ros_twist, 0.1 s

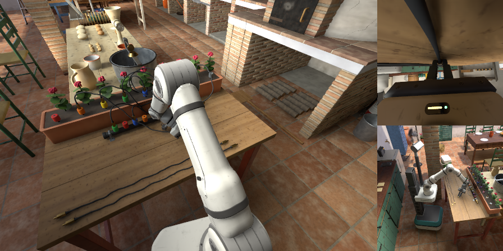R 523 -30 815, -42 -70 -57, 86 -51 0, 13. Base. Camera 2 131 1446, 68 -16 -71, -23 -97 0

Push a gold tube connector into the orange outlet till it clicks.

twist: {linear: {x: -0.002, y: 0.001, z: 0.100}, angular: {x: 0.06, y: -0.04, z: 0.04}}
gripper: {position: 0.000}
cmd_vel: {linear: {x: 0.000, y: 0.000}, angular: {z: 0.00}}
